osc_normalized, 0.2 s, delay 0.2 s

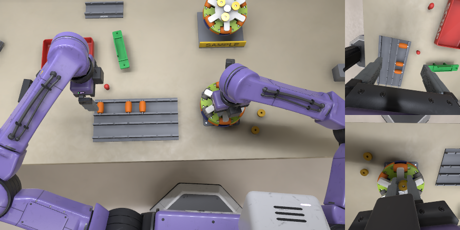R 422 -12 97, 0 0 -100, -26 97 0, 24. L 438 365 175, 0 0 -100, 100 7 0, 94. Base. Camera 142 132 963, 29 1 -96, 5 -100 0

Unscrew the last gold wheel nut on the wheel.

[-0.003, 0.011, 0.001, -0.001, -0.001, -0.321, 0.18, 0.000, 0.000, 0.000, 0.000, 0.000, 0.000, -1.00, 0.000, 0.000, 0.000]
